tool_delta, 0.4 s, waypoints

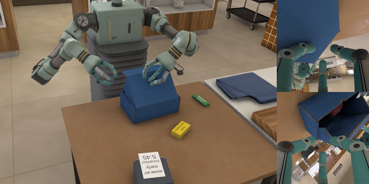R -101 660 1079, 79 51 -33, 50 -86 -12, 35, tips 0 -26 147, 22 12 147, -22 13 146. L 79 624 1033, -64 74 -21, 51 20 -84, 37, tips 0 26 146, 24 -13 146, -23 -13 146. Base. Camera 815, 2 56 83, 100 -4 0

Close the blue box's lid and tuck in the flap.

R570551488526523494500t500500500i500500500m500500500 L501500500500500500501t500500500i500499501m500500500 B500500500
